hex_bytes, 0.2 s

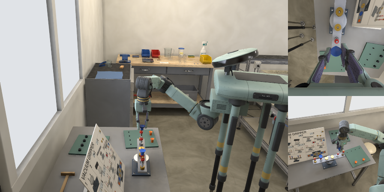R 14 639 1208, 0 100 1, -99 0 -13, 29. Base. Camera 860, 1 36 93, 100 -4 0

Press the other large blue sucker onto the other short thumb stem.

84C80D868800800800FD7800800800
